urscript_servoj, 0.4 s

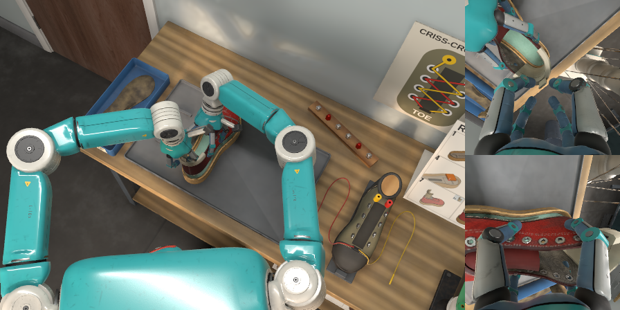R joints 87 28 -84 55 117 -85 -60, 522 -92 110, -31 21 -93, -14 95 27, 93, tips 0 -50 124, 52 0 123, 0 56 124, -62 0 125. L joints 104 25 -81 86 -78 79 -42, 437 -28 206, 5 -7 -100, -55 -84 3, 33, tips 0 23 122, 23 0 123, 0 -23 123, -23 0 123. Torso joints 430. Base. Camera -88 -116 1343, 41 -4 -91, -8 -100 1
servoj([1.5234, 0.4928, -1.4579, 0.9583, 2.0447, -1.4895, -1.0516]) # right
rq_move(67) # right
set_thumb([0.000, -0.050, 0.124]) # right
set_index([0.052, 0.000, 0.123]) # right
set_middle([0.000, 0.056, 0.124]) # right
set_ring([-0.062, 0.000, 0.125]) # right
servoj([1.8121, 0.4407, -1.4194, 1.5049, -1.3560, 1.3872, -0.7333]) # left
rq_move(189) # left
set_thumb([0.000, 0.023, 0.122]) # left
set_index([0.023, 0.000, 0.123]) # left
set_middle([0.000, -0.023, 0.123]) # left
set_ring([-0.023, 0.000, 0.123]) # left
set_torso([0.430])
set_base([0.000, 0.000, 0.0000])

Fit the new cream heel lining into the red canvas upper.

servoj([1.5376, 0.4111, -1.4856, 0.8302, 2.0406, -1.5814, -1.0714]) # right
rq_move(96) # right
set_thumb([0.000, -0.025, 0.120]) # right
set_index([0.007, 0.000, 0.111]) # right
set_middle([0.000, 0.009, 0.115]) # right
set_ring([-0.014, 0.000, 0.119]) # right
servoj([1.8040, 0.6475, -1.3829, 1.6658, -1.3221, 1.4310, -0.7696]) # left
rq_move(188) # left
set_index([0.024, 0.000, 0.123]) # left
set_middle([0.000, -0.024, 0.123]) # left
set_base([0.000, 0.000, 0.0003])
